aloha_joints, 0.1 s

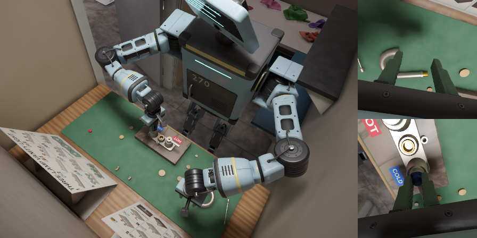R joints 86 43 -93 128 72 -86 3, 325 -152 128, 0 0 -100, 99 -12 0, 16. L joints 110 30 -118 85 99 -67 -125, 522 186 144, 1 0 -100, 4 -100 0, 50. Torso joints 498. Base. Camera 785 244 1058, -51 -29 -81, -57 82 7
[1.923, 0.517, -2.055, 1.490, 1.733, -1.163, -2.187, 0.45, 1.505, 0.744, -1.626, 2.234, 1.252, -1.508, 0.051, 0.15, 0.498, 0.000, 0.000, 0.000]

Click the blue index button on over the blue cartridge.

[1.918, 0.515, -2.056, 1.487, 1.733, -1.161, -2.189, 0.45, 1.507, 0.740, -1.623, 2.232, 1.257, -1.511, 0.052, 0.24, 0.498, 0.000, 0.000, 0.000]
